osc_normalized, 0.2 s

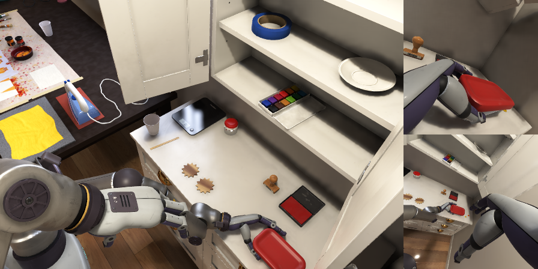R 335 -205 530, 0 0 -100, 99 -14 0, 106, tips 16 -12 136, 28 115 137, 5 116 138, -18 116 134. L 699 -218 42, 24 -91 -34, -97 -19 -18, 87, tips 16 4 137, 28 -111 138, 6 -87 138, -15 -90 134. Camera 317 -455 1043, 31 58 -75, 88 -47 0

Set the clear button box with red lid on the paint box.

[0.000, 0.000, 0.000, 0.000, 0.000, 0.000, -1.00, 0.000, 0.000, 0.000, 0.000, 0.000, 0.000, 0.000, 0.000, 0.000, 0.000, 0.000, 0.000, 0.000, 0.000, 0.000, 0.000, 0.000, 0.000, -0.30, 0.007, -0.136, 0.004, -0.006, 0.062, 0.012, 0.000, 0.005, -0.011, 0.001, -0.047, 0.000]
